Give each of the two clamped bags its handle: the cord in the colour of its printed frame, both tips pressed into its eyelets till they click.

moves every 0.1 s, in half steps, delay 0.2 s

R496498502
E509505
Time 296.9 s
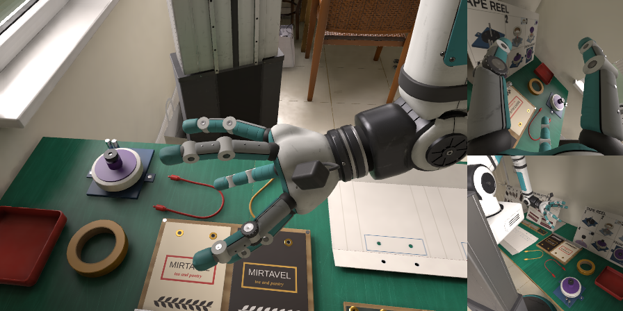C550 R494586304405529490496520598158t500410647i585472647m553573647r447573647l415472647e542470337

E528516
E546526
E548527
hold
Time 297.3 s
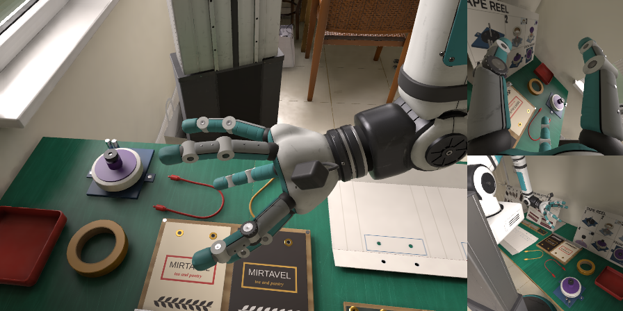C550 R494586304405529490496520598158t500410647i585472647m553573647r447573647l415472647e542470337

hold
hold
hold
hold
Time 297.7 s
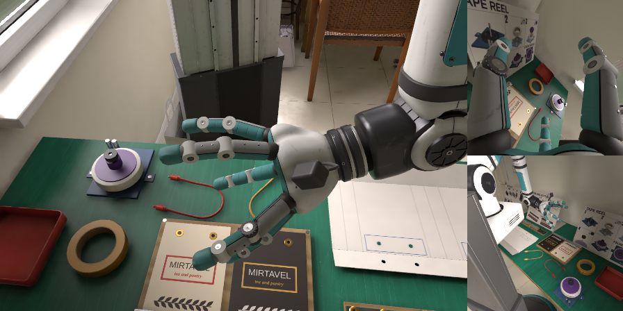C550 R494586304405529490496520598158t500410647i585472647m553573647r447573647l415472647e542470337

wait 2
R511512496488504490500t500502500i498501500m499498500r501498500l502501500
R526526489476510480500t500506500i494502500m497495500r503495500l506502500
R533534483468516473500t500509500i492503500m495493500r505493500l508503500
R533536483463520468500t500510500i490503500m494492500r506492500l510503500
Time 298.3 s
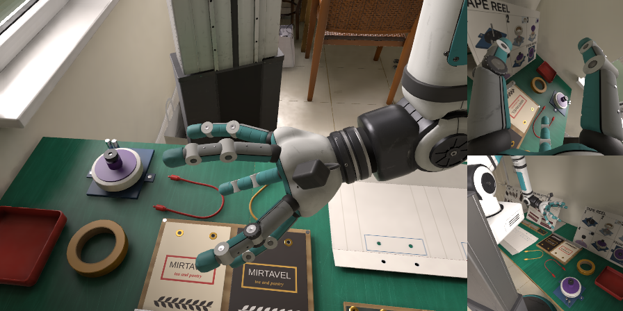C550 R498589303407535490501529596158t500413647i583473647m551570647r449570647l417473647e542470338

R530534486461524467500t500509500i490503500m494492500r506492500l510503500
R526530487461526467500t500507500i490503500m494491500r506491500l510503500
R526528487463528466500t500506500i490503500m494491500r506491500l510503500
R522524488467528468500t500505500i490503500m493491500r507491500l510503500
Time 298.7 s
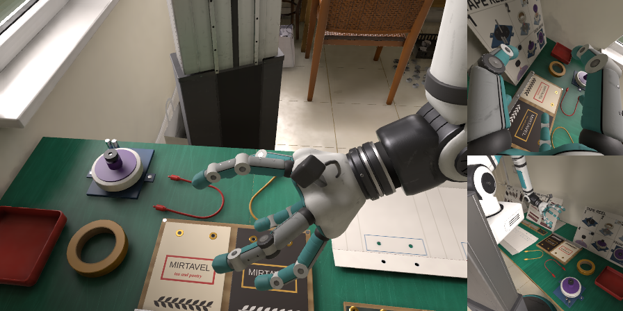C550 R505597299416554493527552581134t500425647i571477647m544560647r456560647l429477647e542469338

R511514494482518479500t500506500i490503500m493491500r507491500l510503500
R502504500495506493500t500507500i490504500m493491500r507491500l510504500
Rt500508500i489504500m493491500r507491500l511504500
Rt500508500i489504500m493491500r507491500l511504500
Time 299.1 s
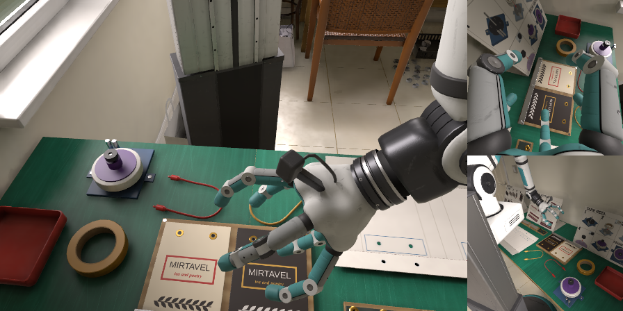C550 R509601298424565495546558567111t500432647i559481647m536550647r464550647l441481647e540467338

Rt500509500i489503500m493491500r507491500l511503500
Rt500509500i489503500m493491500r507491500l511503500
R494498503t500509500i489504500m493490500r507490500l511504500
R494496503t500509500i489504500m493490500r507490500l511504500
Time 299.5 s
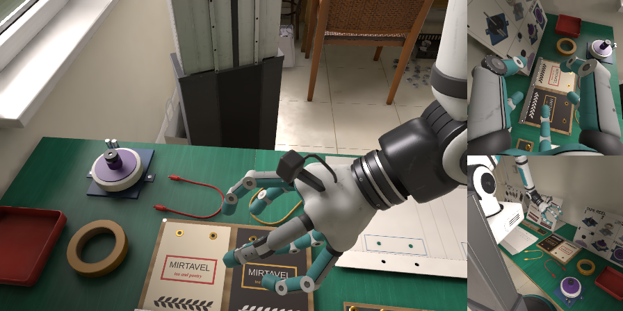C550 R509601298424565495546558567087t500443647i546485647m528539647r472539647l454485647e540467338

Rt500510500i488504500m493490500r507490500l512504500
Rt500511500i488504500m493490500r507490500l512504500
Rt500511499i488504499m493490499r507490499l512504499
Rt500511499i489503499l511503499
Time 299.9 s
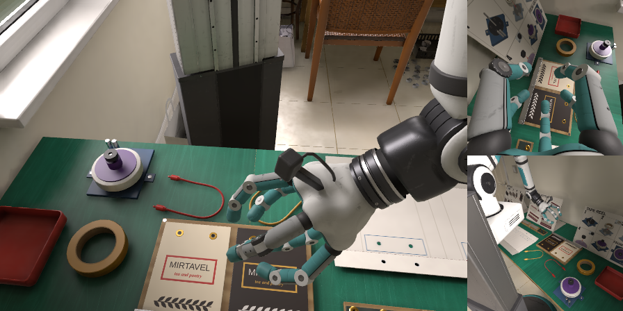C550 R509601298424565495546558567060t500455647i533489647m520528647r480528647l467489647e540467338

Rt500511500i494502500m496495500r504495500l506502500
Rt500511500i496501500m497496500r503496500l504501500
Rt500511500
Rt500503499i493502498m496495498r504495498l507502498
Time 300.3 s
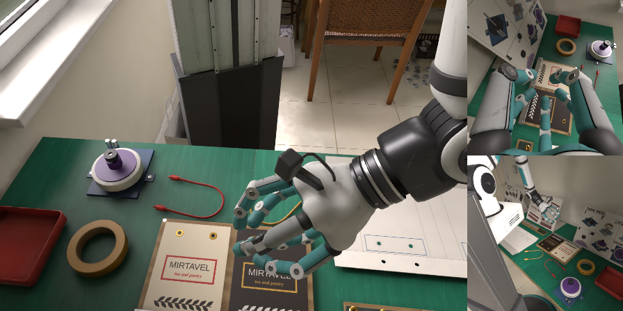C550 R509601298424565495546558567039t500468647i524492647m515520647r485520647l476492647e540467338

Rt500511495i482506491m489485491r511485491l518506491 B498502499
Rt500502500i500500501m501500500r499500500l500500501 B494506496
Rt500503499i498501499m499498499r501498499l502501499 B489512491
Rt500509496i491503494m494492494r506492494l509503494 B483519487
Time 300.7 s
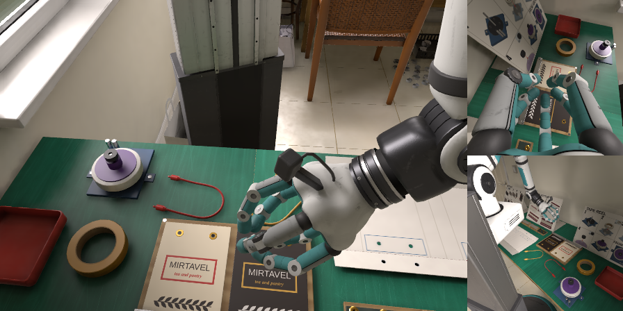C550 R509601299424565495546558567016t500478644i512496642m508511642r492511642l488496642e540467340

Rt500499502i506498502m503505503r497505503l494498502 B478525484
R501498504t500500501i501500500m500500501r500500501l499500500 B474529481
Rt500495504i511497505m507509505r494509505l489497505 B470533478
B468536475
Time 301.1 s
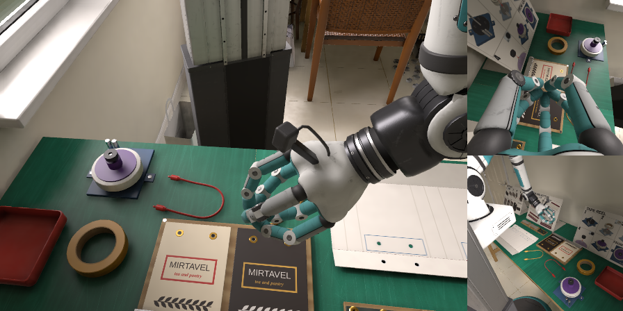C550 R510601311424565499549558565020t500479645i516495644m510513644r490513644l484495644e543466350

R499498502 B466539473
Rt500499500 B465540473
B465540473
B466539474
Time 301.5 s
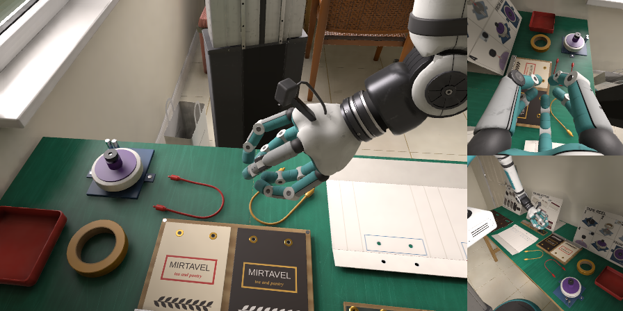C550 R513601330424565505554558561029t500477647i521493646m514518646r487518646l479493646e549467366

B467537475
B469534477
B473530480
B478525483
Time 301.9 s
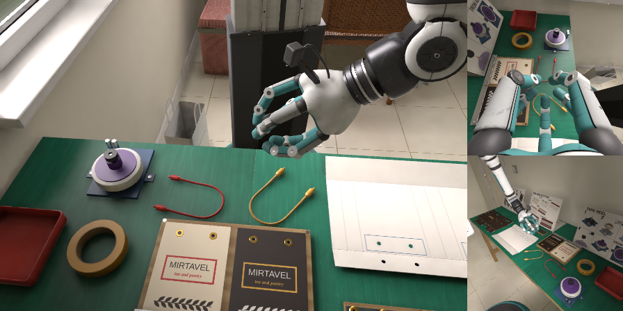C550 R517601349425565511559558556030t500477646i522493646m514518646r487518646l478493646e556467382

B482520486
B487514490
B492508494
hold
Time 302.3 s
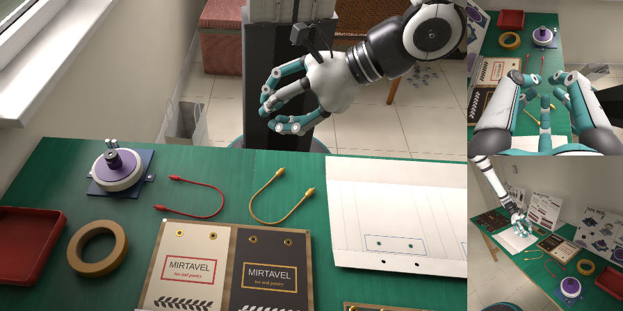C550 R520601359425565514561558553030t500477646i522493646m514518646r487518646l478493646e560467390

hold
hold
hold
hold
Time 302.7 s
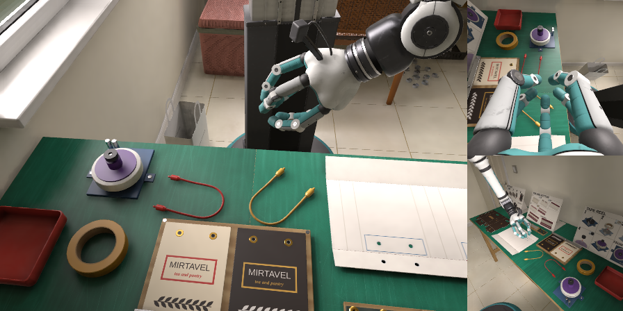C550 R520601359426565515561558553030t500477646i522493646m514518646r487518646l478493646e561467391

hold
hold
hold
R498502501
R499512503e500514500
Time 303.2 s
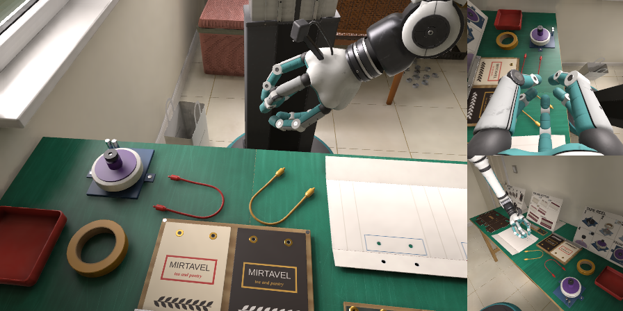C550 R520601360426565515561558553030t500477646i522493646m514518646r487518646l478493646e561467391

R497526504e500530500
R497540504e499542498
R498550501e500550496
R498550501e500550496
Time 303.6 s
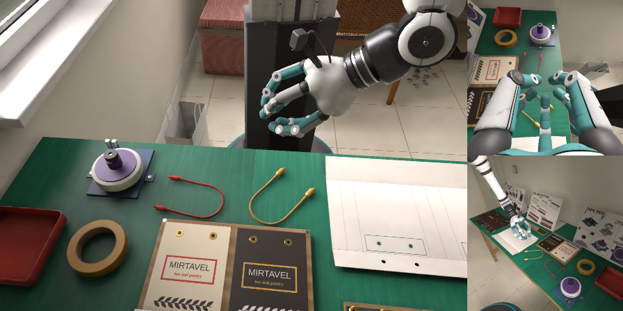C550 R520607360426565515561558553030t500477646i522493646m514518646r487518646l478493646e561472391

R498540501e499542498
R498534501e500536500
R497534504e500536500
R497528504e499532503
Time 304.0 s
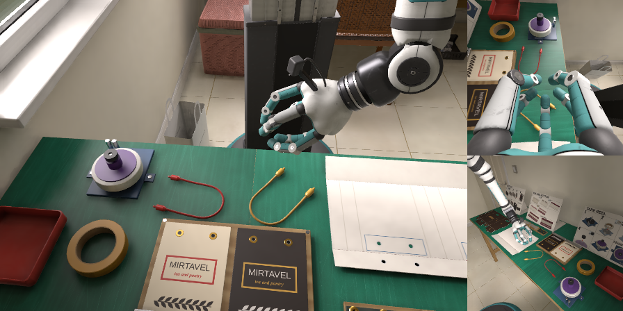C550 R520617359426565515561558553030t500477646i522493646m514518646r487518646l478493646e561482390

R498514501e498518505
hold
hold
hold
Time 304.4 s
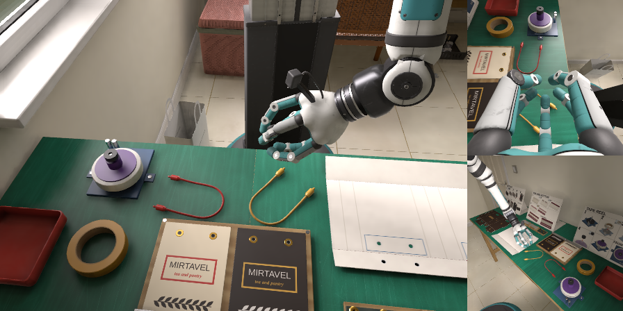C550 R520621359426565515561558553030t500477646i522493646m514518646r487518646l478493646e561487391

hold
R506504495490510494500
R516510488479520488500
R519512484470530483500
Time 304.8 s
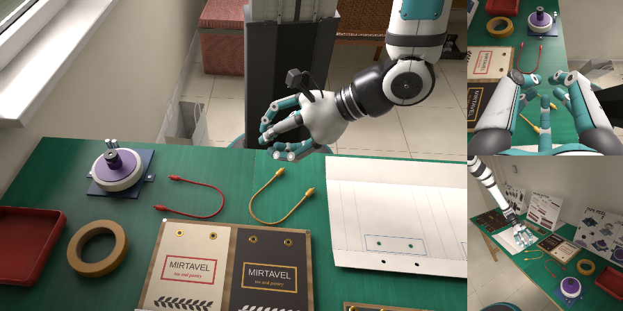C550 R521621359427567515564559550030t500477646i522493646m514518646r487518646l478493646e561486391

R518514482465536479500
R518514482465540474500
R516512483468544475500
R515512484471546476500
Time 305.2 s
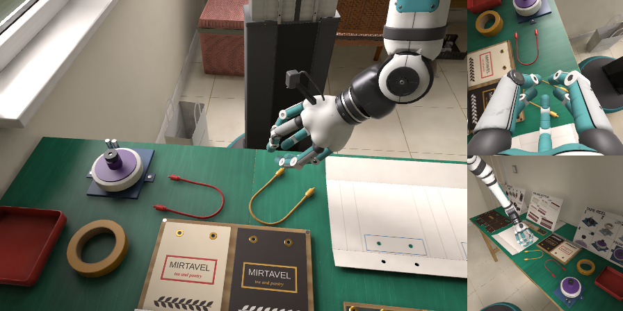C550 R526625355442580514582556516030t500477646i522493646m514518646r487518646l478493646e557484392

R514512487473546475500
R513512489475548476500
R513512489479548475500
R514512487482550476500
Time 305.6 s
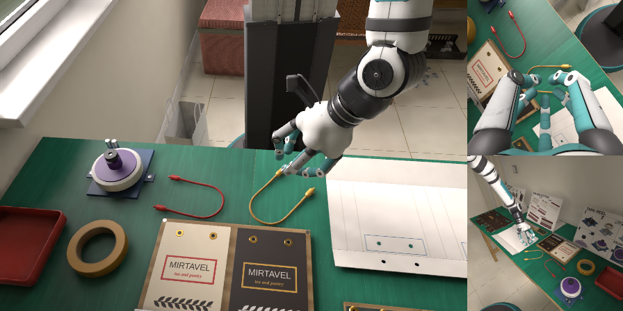C550 R530629351463592513588540474030t500477646i522493646m514518646r487518646l478493646e552482393

R511514486483552475500
R514516487488550475500
R514518487492550475500
R514522487494552474500
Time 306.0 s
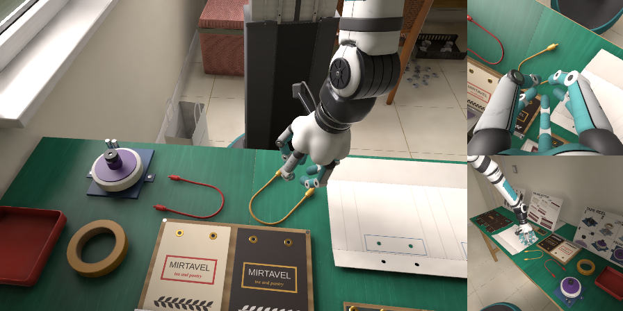C550 R534632348485598512575519437030t500477646i522493646m514518646r487518646l478493646e546483392

R515526486495550476500
R514528489498538481500
R510526493500524487500
R505514496501512493500
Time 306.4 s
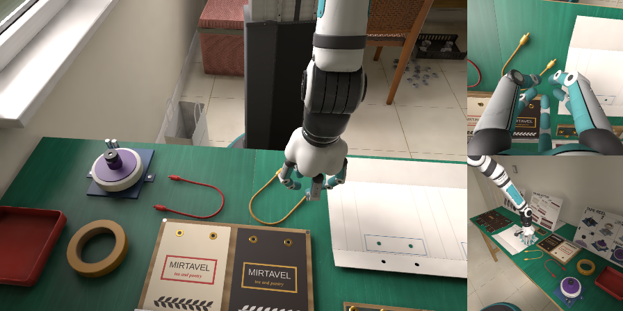C550 R539638344506599510550506414030t500477646i522493646m514518646r487518646l478493646e540488390

hold
hold
hold
R499500503
hold
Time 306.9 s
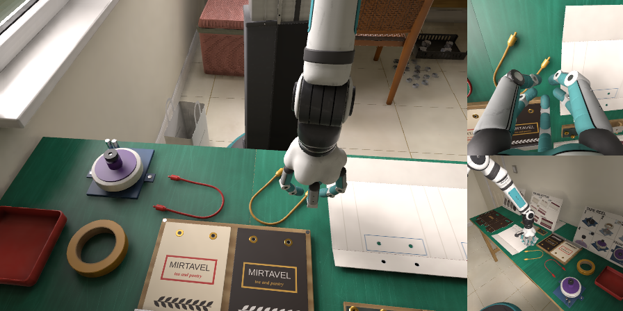C550 R539640344510599510546505411030t500477646i522493646m514518646r487518646l478493646e539490389

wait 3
R501498502
hold
R501498502
hold
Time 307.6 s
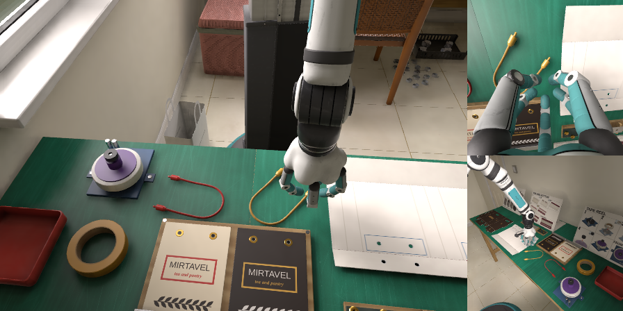C550 R540640344510599510546505411030t500477646i522493646m514518646r487518646l478493646e540490389

hold
R501510511
R504524522
R505536529
R505540529497500499500
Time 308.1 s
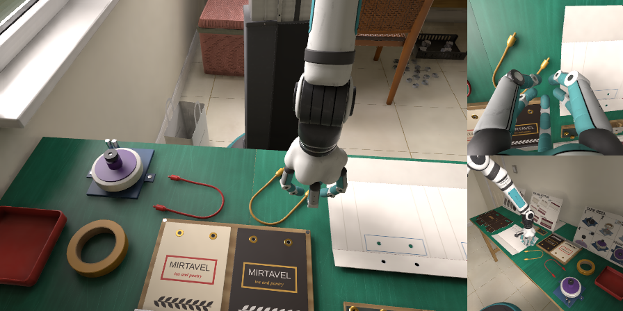C550 R540642345510599510546505411030t500477646i522493646m514518646r487518646l478493646e540491388

R503538521
R502534514
R500526509
R500518504
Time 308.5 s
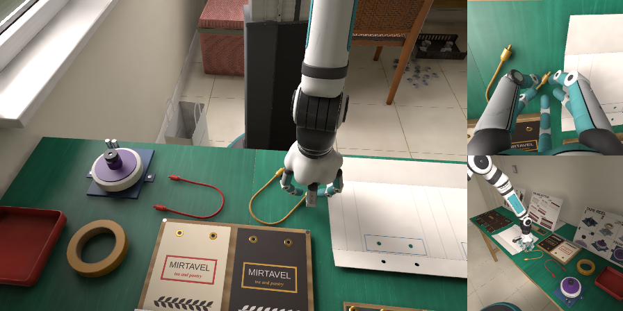C550 R541651350510599509546504411030t500477646i522493646m514518646r487518646l478493646e540497386

R500510500
R501508502
Rt500503500i497501500m498498500r501498500l502501500
R500506504t500505500i496501500m497496500r501497501l502502501
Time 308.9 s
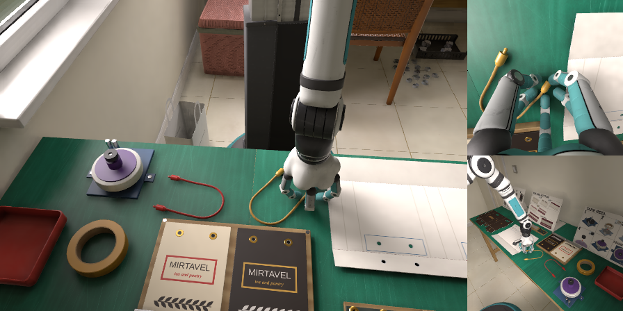C550 R541654350510599509546504411029t500477646i522493646m514518646r488517646l479492646e540499385

hold
Rt500505500i496501500m497496500r501498501l502502501
Rt500505500i496502500m497496500r501497501l502502501
Ri496502500m497496500r501497501l502502501
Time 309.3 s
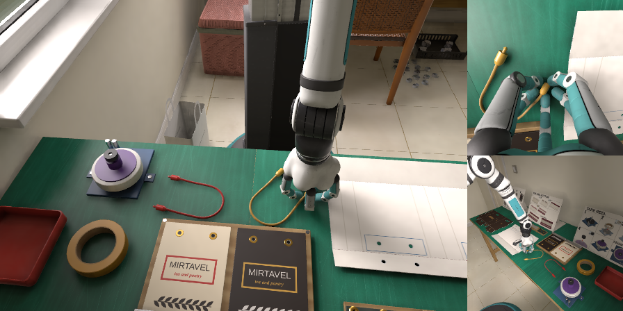C550 R541655350510599509546503411021t500481646i518494646m511515647r490515646l483493645e540499385

Rt500505500i500500499m497496500r501497501l502501501
Rt500505500m497496500r498501501l498500501
Rt500500499m497496500
Rt500502499i498500500m499499499r500499500l500501500
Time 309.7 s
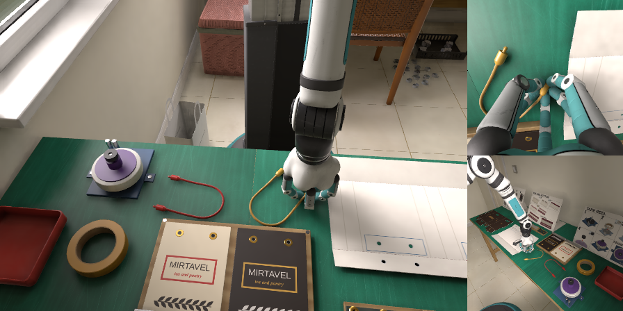C550 R541654350510599508546503411013t500486647i518494647m508511647r491513646l485494646e540499385

Rt500505497i494502498m497495496r503495498l505502498
Rt500507497i492503497m496493495r505493497l508503497
R501502506i492503496
R501494506r504494497
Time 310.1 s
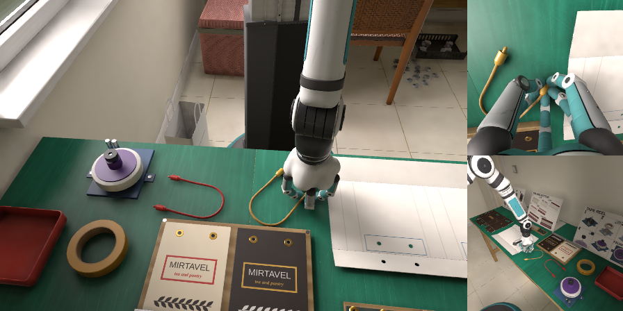C550 R541655350510599509546503411011t500487647i517495646m507510647r492512646l485495646e540499385

R500482504m495494496l506502497
R499468503
R499460503
R499456503
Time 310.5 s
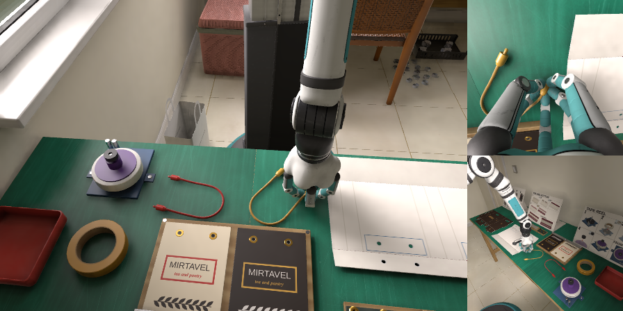C550 R541652351510599509546504411010t500487647i516495646m507510647r492512646l486495646e540496386

R500456500
R498460501
R498472501
R499486503
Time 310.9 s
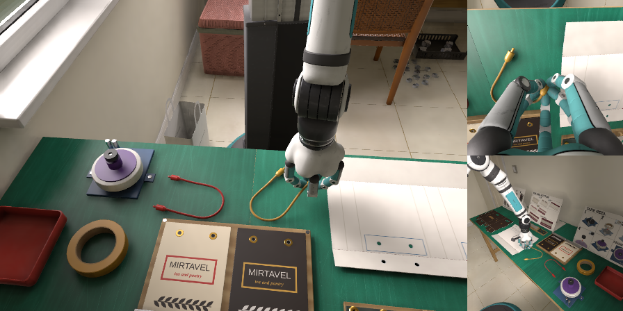C550 R541643351510599509546503411010t500487647i516495646m507510647r492512646l486495646e540488390

hold
hold
R489496492498494505500t500508496i489503494m494490494r506490494l509504495
R478492482494486514500t500516490i478507485m487481485r513481485l520507486
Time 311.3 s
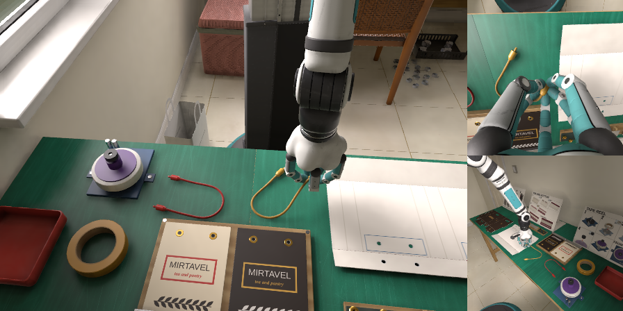C550 R541640351510599509546504411010t500487647i516495646m507510647r492512646l486495646e540487390

R477490480490474520500t500525482i467510473m480472472r519472473l531511474
R479490484488462526500t500526480i465511470m479471469r520471470l533512471
R480492485486458527500t500526481i472509477r519471472l531512473
R481494485485458525500i473508478
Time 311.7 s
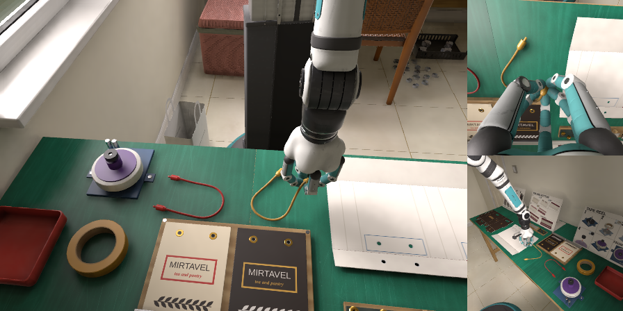C550 R537639347497600504558505419007t500488646i511496643m506509646r493511645l488495645e543485391

R479496484485458519500
R475496481483456511500l531513474
R469496477482456500500
R465494473480456490500
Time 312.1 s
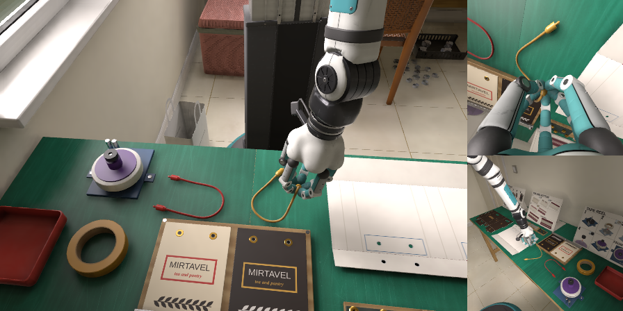C550 R532638342482598489580508441007t500489646i511496643m506509646r494511645l488495644e544484392

R461496474479458488500
R461498474478462491500
R463500474477464493500
R464502471477460493500i473508479r518470471
